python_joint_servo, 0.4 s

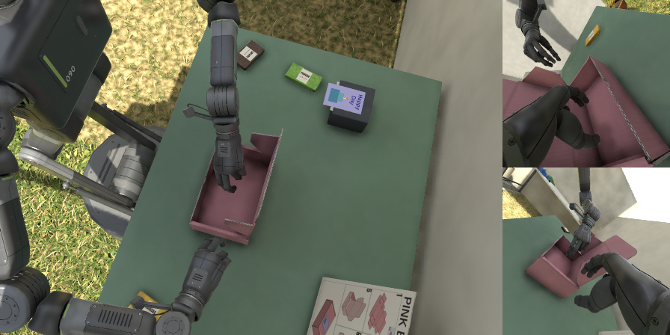R joints 35 55 -38 75 126 -73 -102, 458 -285 157, 22 43 -88, -6 90 42, 46, tips 15 17 125, 25 78 127, 7 79 127, -10 41 63, -21 39 58. L joints 55 25 -83 98 47 -43 -14, 429 -50 87, 34 -1 -94, -8 100 -4, 67, tips 15 -6 124, 24 -88 125, 6 -88 125, -10 -40 66, -22 -39 59. Torso joints 377. Base. Camera 544 -383 1153, -7 32 -94, 96 29 3
right.servo_j([0.608, 0.961, -0.666, 1.314, 2.201, -1.275, -1.776])
right.gripper.move(0.046)
right.move_thumb(0.015, 0.017, 0.125)
right.move_index(0.025, 0.078, 0.127)
right.move_middle(0.007, 0.079, 0.127)
right.move_ring(-0.010, 0.041, 0.063)
right.move_little(-0.021, 0.039, 0.058)
left.servo_j([0.958, 0.432, -1.457, 1.714, 0.816, -0.755, -0.252])
left.gripper.move(0.067)
left.move_thumb(0.015, -0.006, 0.124)
left.move_index(0.024, -0.088, 0.125)
left.move_middle(0.006, -0.088, 0.125)
left.move_ring(-0.010, -0.040, 0.066)
left.move_little(-0.022, -0.039, 0.059)
torso.move(0.377)
base.move(0.000, 0.000, 0.000)

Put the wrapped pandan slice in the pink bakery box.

right.servo_j([0.597, 1.103, -0.690, 1.451, 2.108, -1.187, -1.557])
right.gripper.move(0.063)
right.move_thumb(0.015, 0.008, 0.125)
right.move_index(0.023, 0.086, 0.126)
right.move_middle(0.006, 0.086, 0.125)
right.move_ring(-0.010, 0.041, 0.065)
right.move_little(-0.021, 0.039, 0.060)
left.servo_j([1.009, 0.701, -1.452, 1.973, 0.966, -0.759, -0.370])
left.gripper.move(0.069)
left.move_thumb(0.015, -0.005, 0.124)
left.move_index(0.024, -0.089, 0.125)
left.move_middle(0.006, -0.090, 0.125)
